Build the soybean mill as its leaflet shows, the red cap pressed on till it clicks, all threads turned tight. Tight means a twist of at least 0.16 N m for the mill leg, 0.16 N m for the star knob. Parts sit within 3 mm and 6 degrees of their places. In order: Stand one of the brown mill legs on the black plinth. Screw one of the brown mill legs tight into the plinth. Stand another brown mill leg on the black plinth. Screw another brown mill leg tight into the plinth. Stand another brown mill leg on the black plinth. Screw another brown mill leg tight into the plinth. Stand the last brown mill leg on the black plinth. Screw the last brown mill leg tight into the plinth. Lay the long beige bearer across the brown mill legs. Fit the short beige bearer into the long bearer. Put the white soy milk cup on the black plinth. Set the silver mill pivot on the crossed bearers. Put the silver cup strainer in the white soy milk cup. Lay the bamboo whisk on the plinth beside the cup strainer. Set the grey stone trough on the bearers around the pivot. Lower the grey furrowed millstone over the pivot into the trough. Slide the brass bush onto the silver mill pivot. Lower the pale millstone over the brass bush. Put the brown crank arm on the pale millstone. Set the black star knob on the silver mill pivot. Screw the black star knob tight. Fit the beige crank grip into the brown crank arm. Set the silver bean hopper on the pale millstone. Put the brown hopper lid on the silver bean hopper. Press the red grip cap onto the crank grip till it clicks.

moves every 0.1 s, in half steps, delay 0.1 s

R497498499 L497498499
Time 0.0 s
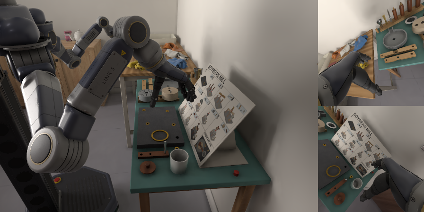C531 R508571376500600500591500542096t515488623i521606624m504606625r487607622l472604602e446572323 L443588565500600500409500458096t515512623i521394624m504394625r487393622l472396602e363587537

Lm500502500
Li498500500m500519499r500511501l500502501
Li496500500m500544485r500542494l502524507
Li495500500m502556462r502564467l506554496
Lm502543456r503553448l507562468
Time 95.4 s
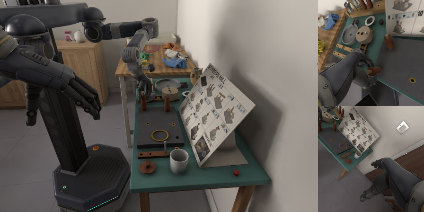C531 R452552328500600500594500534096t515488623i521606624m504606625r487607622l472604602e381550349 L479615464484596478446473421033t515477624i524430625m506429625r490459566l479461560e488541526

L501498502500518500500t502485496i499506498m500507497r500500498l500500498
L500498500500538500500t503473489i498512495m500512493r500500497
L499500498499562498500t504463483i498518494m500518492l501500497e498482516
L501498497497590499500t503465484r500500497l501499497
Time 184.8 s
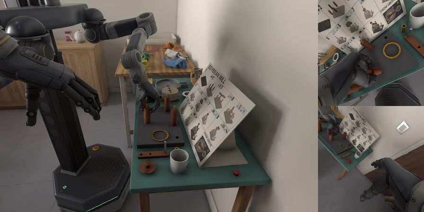C531 R452552328500600500594500534096t515488623i521606624m504606625r487607622l472604602e381550349 L486615434473596497405472488024t516471623i524433625m505432624r490460563l479461556e484533506

L497498499498608501500r500500497l500500498
L496498500498608501500l500500498e509514544
L496498500499604503500m500514495r500500497l500499498
L496498500501600502500
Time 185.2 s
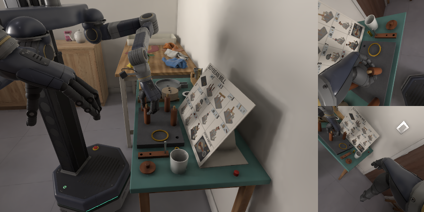C531 R452552328500600500594500534096t515488623i521606624m504606625r487607622l472604602e381550349 L486614434481596520433473569024t516471624i524433625m506432625r491460559l479460554e486534517

L494498501500600500500e505538517
L495498502500600500500i498513497r499499498l500499498
L495498502500600500500e502544499
L495498504501602502500
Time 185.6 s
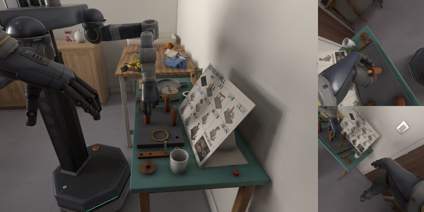C531 R452552328500600500594500534096t515488623i521606624m504606625r487607622l472604602e381550349 L486615434500596528499472596024t516472624i524433625m506432625r490459557l478459552e487542521

L495500504501606502500r500498499e497534473
L495500504500608500500
L496500506501608497500
L496500506502610499500e489510446
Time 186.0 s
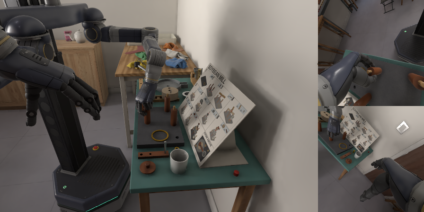C531 R452552328500600500594500534096t515488623i521606624m504606625r487607622l472604602e381550349 L486615434519596519568473568024t516472624i525434625m506432625r490457556l478459551e487550516

L497500508502610499500t501470488i497515495m500515494
L499498507501608497500t501474490i497512496m500513495e487496445
L499500507501608497500
L501500506502608499500e483490446
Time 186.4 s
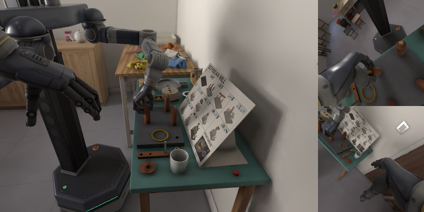C531 R452553328500600500594500534096t515488623i521606624m504606625r487607622l472604602e381550349 L486615434527596498596473496024t515472624i524434625m506432625r490457556l478459551e485552505

L501498506500608500500
L502498505499610498500e488482468
L502498504499584498500
L499498503501540497500
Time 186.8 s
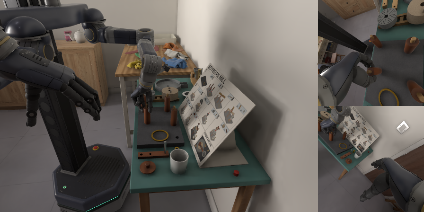C531 R452553328500600500594500534096t515488623i521606624m504606625r487607622l472604602e381550349 L486615434517596479563473427024t515472624i524433625m506432625r490457556l478459551e482549497

hold
hold
Lt502472489i498514495m500514494
L499498503497498499500t501485496i499507498m500507498
L499498503497496499500t500501500i500500501m500501500
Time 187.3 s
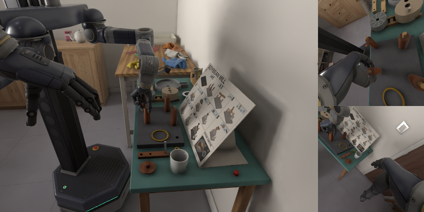C531 R452552328500600500594500534096t515488623i521606624m504606625r487607622l472604602e381550349 L486615434516596478556473421024t515472624i524434625m506432625r490457556l478459551e482548495

L498498501499484498500t500502500i500498500m500498500
L498498501500464500500t500503500i500497500m500497500
L497500499498438501500m500497500e504506509
L498500501499412498500
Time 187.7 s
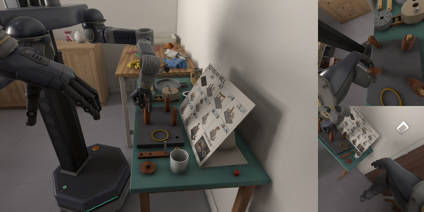C531 R452552328500600500594500534096t515488623i521606624m504606625r487607622l472604602e381550349 L486615434519596480566473430029t515474624i524431625m506430625r490457556l478459551e482549496

L498500501499396498500i499499500m500501500e513508534
L496500500498392501500
L497498499500392500500m500501500
L499498498500392500500t500501500i500501500e512500547
